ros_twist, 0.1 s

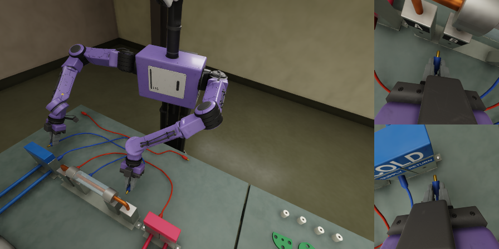R 458 -512 91, 42 -16 -89, -35 -94 1, 16. L 563 -17 93, 44 -1 -90, -3 -100 -1, 16. Base. Camera 867 244 876, -71 -10 -70, -25 96 12

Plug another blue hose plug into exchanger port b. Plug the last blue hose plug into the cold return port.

right_twist: {linear: {x: 0.030, y: 0.027, z: -0.037}, angular: {x: 0.02, y: -0.03, z: 0.23}}
right_gripper: {position: 0.000}
left_twist: {linear: {x: 0.017, y: -0.042, z: -0.045}, angular: {x: 0.00, y: -0.03, z: -0.26}}
left_gripper: {position: 0.000}
cmd_vel: {linear: {x: 0.000, y: 0.000}, angular: {z: 0.00}}
